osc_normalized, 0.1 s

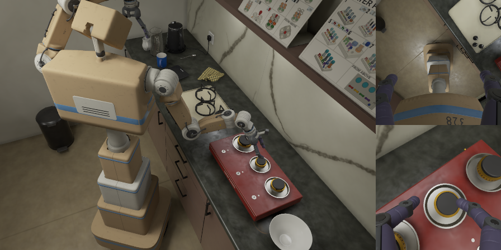R 97 -779 174, -3 -58 -82, -100 5 0, 57, tips 0 -38 146, 0 36 146. L 347 -14 598, 0 0 -100, 0 -100 0, 126, tips 0 75 146, 0 -74 147. Base. Camera -925 -585 1333, 68 14 -72, 23 -97 3

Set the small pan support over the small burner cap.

[0.123, 0.082, -0.009, 0.001, -0.001, 0.047, 0.08, 0.000, 0.000, 0.000, 0.000, 0.000, 0.000, 0.000, 0.000, 0.000, 0.000, 0.000, 0.000, -1.00, 0.000, 0.000, 0.000, 0.000, 0.000, 0.000, 0.000, 0.000, 0.000]
